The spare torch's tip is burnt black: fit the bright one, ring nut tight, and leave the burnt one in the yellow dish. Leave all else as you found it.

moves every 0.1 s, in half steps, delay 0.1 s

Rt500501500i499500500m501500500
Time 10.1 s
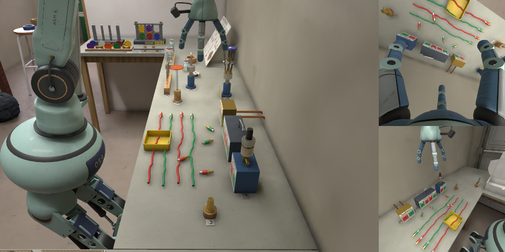C531 R508558465500600500512500599142t500418647i571541647m429541647e424488450

R504504494500514500500t500512500i490494500m510494500
R511512483500538500500
R520520471500566500500t500510499i491495499m509495499
R527526460500588500500t500507499i491495499m509495499
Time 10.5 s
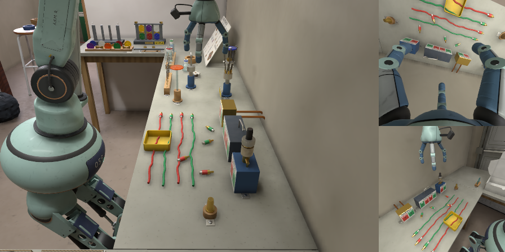C531 R511560461500600500539500592123t500430647i560535647m440535647e426489449

R529532454500600500500t500506500i490495500m510495500
R529532452500606500500t500505500i490494500m510494500
R531532454500606500500t500506500i489494500m511494500
R531532454500606500500t500507500i490494500m510494500
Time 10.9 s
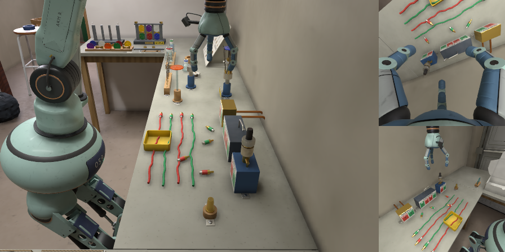C531 R517567451500600500593500537099t500438646i548528647m452528647e433491448

R531532454498606500500t500508500i490494500m510494500
R529532452498606500500t500509500i490494500m510494500
R529532452500606498500t500509500i490494500m510494500
R529530454500604498500t500509500i490494500m510494500
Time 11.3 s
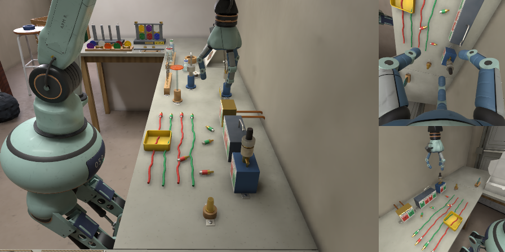C531 R524574441500600500591500458074t500449646i536521647m464521647e440495446

R531530454500606500500t500511500i496497500m504497500
R531532454498604500500t500512500i496497500m504497500
R531534454498606500500t500512500i497498500m503498500
R529532454500608498500t500503499i492496498m508496498
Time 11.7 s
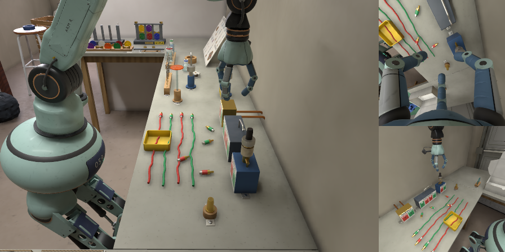C531 R531582430499600500532500405054t500463647i530517647m470517647e448500442

R529530454500606498500t500513496i479488492m521488492
R531532452498606500500t500506499i494497498m506497498
R529532454498604500500t500515496i488493495m512493495
R529530456500602500500t500496502i512507504m488507504
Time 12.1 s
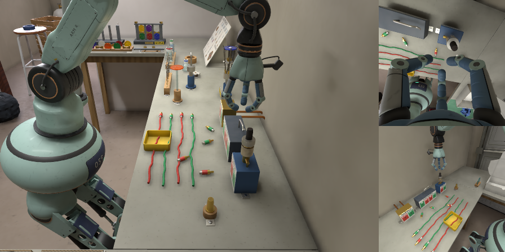C531 R538588420499600500454500411028t500474644i517510643m483510643e456506438

R524526462500586498500
R518520471498566498500
R511512485498540500500
R504504496500516500500
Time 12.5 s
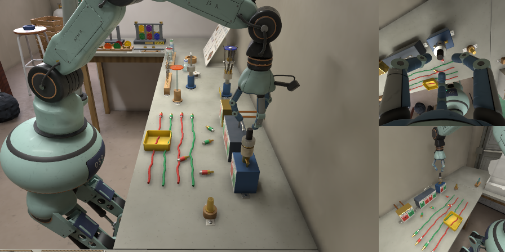C531 R542593414500600500416500445048t500468646i528516646m472516646e461511435

hold
hold
R500500500
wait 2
R500510502500516500500
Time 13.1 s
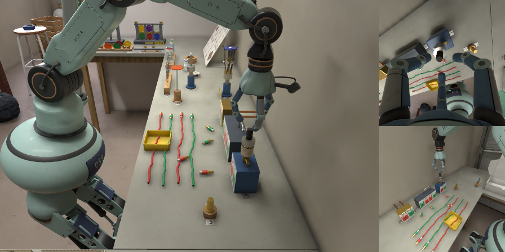C531 R542593414500600500416500446049t500467646i529516646m471516646e461511434

R500522506500534500500
R500534506500548500500
R500542506500556500500
R500546504500550500500
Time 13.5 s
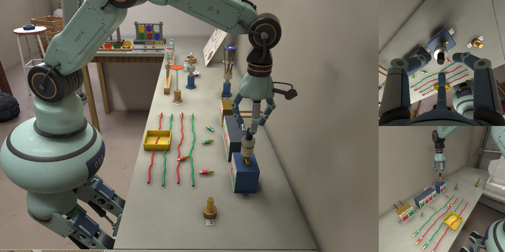C531 R542598415500600500404500472049t500467646i529516646m471516646e462512435

R500544502500538500500
R500542502500530500500
R500534500500524500500
R500520500500514500500
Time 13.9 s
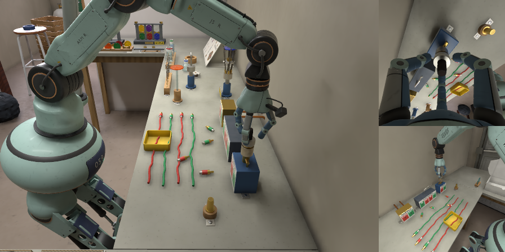C531 R542608415500600500400500500049t500467646i529516646m471516646e465515434

hold
hold
hold
Rt500511500i491495500m510495500
Rt500507498i491495497m509495497
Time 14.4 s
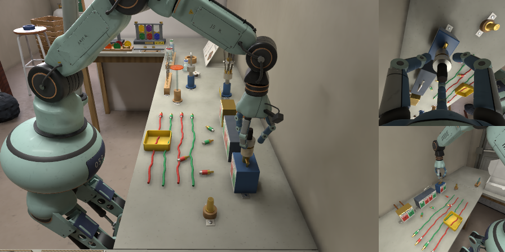C531 R542609415500600500400500504049t500468646i528516646m472516646e465515434

Rt500503500i497499500m503499500
Rt500503501i497498501
Rt500510497i488493495m513492495
Rt500522490i473484484m528483484
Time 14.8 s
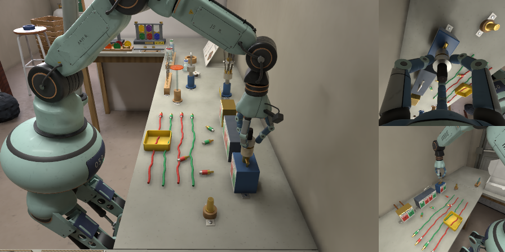C531 R542609415500600500400500504036t500475646i522513646m476514646e465515434

Rt500523488i471483481m530482481
Rt500519490i475486485m527485484
R500498500500492500500
R500498500500476500500i475487485
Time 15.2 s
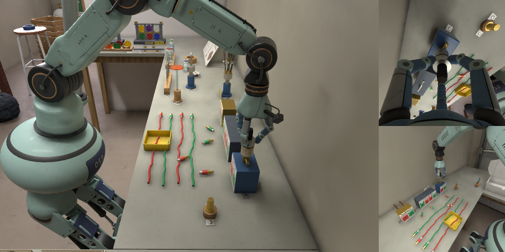C531 R542610415500600500400500503031t500478645i520511645m478512646e465515434

R500498500500466500500
R500498500500464500500
R498498500500464500500
R498498500500464498500
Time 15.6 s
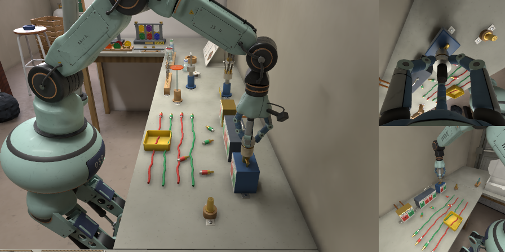C531 R542610415499600500402500479031t500478645i520511645m478512646e465515434

R498498500500446498500
R500498500500416500500i475488485m528486484
R500498500500398500500t500520490i473487484m529486483
R498498498500392500500t500523487i470485480m533484479
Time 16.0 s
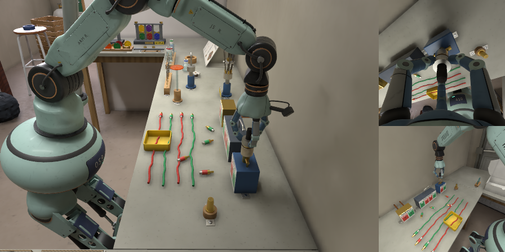C531 R543610415500600500425500433031t500478645i520511645m478512645e465515434

R498498498500390500500t500526485i467483477m536482475
R500498498500390500500t500528484i465483475m537481473
R500498498500392500500t500527484
R500498496500390498500
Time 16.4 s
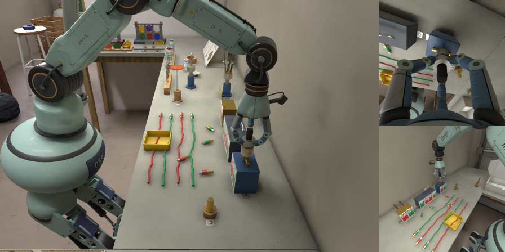C531 R542610416499600500499500400030t500478645i520510645m478512645e465515434

R500498496500390498500
R500498496500390500500
R500498496500392500500
R502498496500390500500
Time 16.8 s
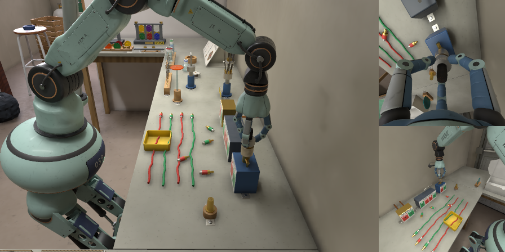C531 R542610416500600500574500432030t500478645i520510645m478512645e465515434

R502498496500390500500
R502500496500392500500
R504500496500390498500
R504498496500388498500
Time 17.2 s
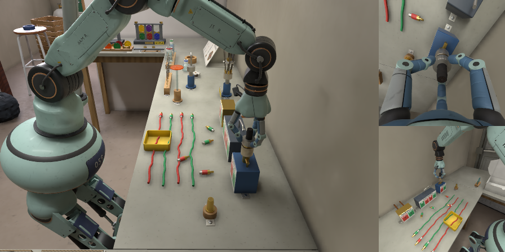C531 R542610416500600500600500509030t500478645i521510645m479512645e464515434

R504500496500390500500
R504500498500390500500
R504500498500392500500
R504500498500388500500i464485475
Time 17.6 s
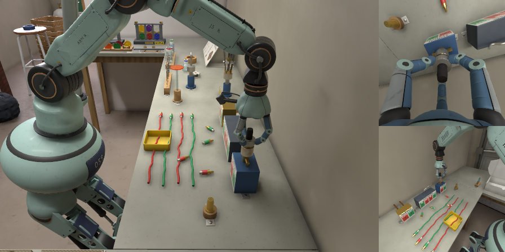C531 R542610415500600500560500580030t500478645i521510645m479512645e465515434

R504500500500388500500
R504500500500390498500
R504500500500390498500
R502500502500390500500
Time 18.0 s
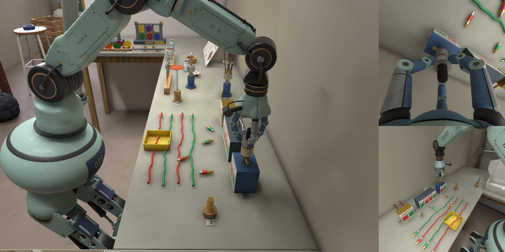C531 R542610415500600501481500598030t500478644i521511645m479513645e465515434

R502500502500390500500
R502500502500390498500
R500500502500414498500
R500500502498460500500
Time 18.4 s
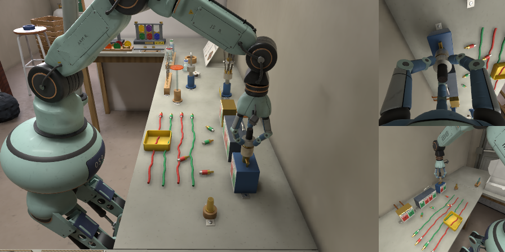C531 R542609415500600501415500553030t500478645i520511645m479512645e465515434

Rt500526485i464485474
hold
hold
R500498500500504500500t500514494i480492490m521489490
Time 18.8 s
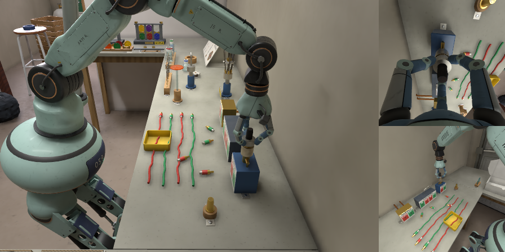C531 R542609415500600500410500544030t500478645i520511645m479512645e465515434

R500496500500510500500t500500499i499500500m501500500
R500496500500522500500t500498500i501501500m498501500
R500498500500538500500t500496500i502502500m497501500
R500498500500566500500t500494501i504504500m495502500
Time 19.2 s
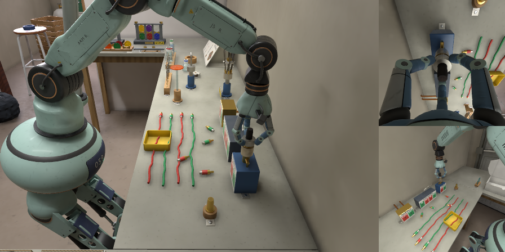C531 R542609415500600500419500559036t500475645i523512646m477514646e465515434

R500500500500592500500t500493501i505505500m495502500
R500500500500606500500t500494501
R498500500500608500500i502502501m498501501
R500500500500604500500
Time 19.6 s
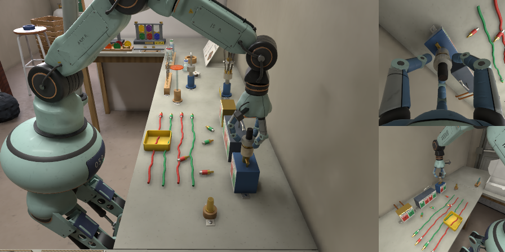C531 R542609415500600500481500598048t500468646i528516646m472516646e464515434

R500500500500606500500
R500500500500608500500
R500500500500608500500
R500500500500608500500
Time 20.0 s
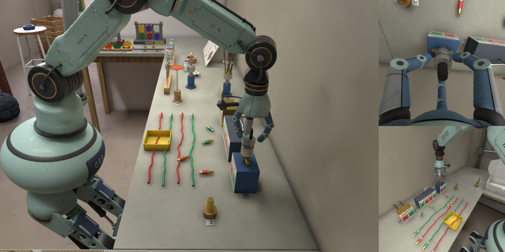C531 R542609415500600500558500581049t500468646i528517647m471517647e464515434

R500500500500606500500
R500500500500606500500
R500500500500608500500
R500500500500606500500
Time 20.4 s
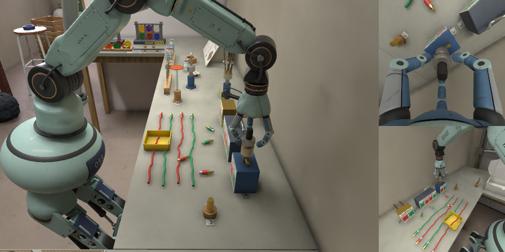C531 R542609415500600500599500513049t500468646i528517647m471517647e464515434

R500500500500604500500
R500500500500606500500
R500500500500606500500
R500500500500606500500
